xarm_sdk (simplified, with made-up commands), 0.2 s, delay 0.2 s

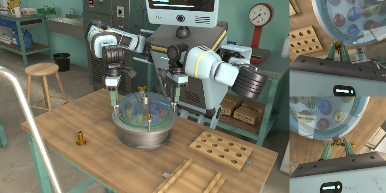R 513 -85 1027, 0 0 -100, 81 58 0, 36. L 324 103 1029, 0 -1 -100, -45 -89 0, 17. Base. Camera 1208 618 1522, -71 -55 -43, -62 79 1
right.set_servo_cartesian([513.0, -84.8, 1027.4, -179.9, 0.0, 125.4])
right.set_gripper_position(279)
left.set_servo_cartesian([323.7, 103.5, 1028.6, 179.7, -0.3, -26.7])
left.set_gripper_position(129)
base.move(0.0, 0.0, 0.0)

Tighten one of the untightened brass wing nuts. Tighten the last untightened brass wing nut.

right.set_servo_cartesian([513.6, -84.0, 1028.5, -179.9, 0.0, 77.9])
right.set_gripper_position(395)
left.set_servo_cartesian([322.9, 103.8, 1027.6, 179.7, -0.4, -77.0])
left.set_gripper_position(392)
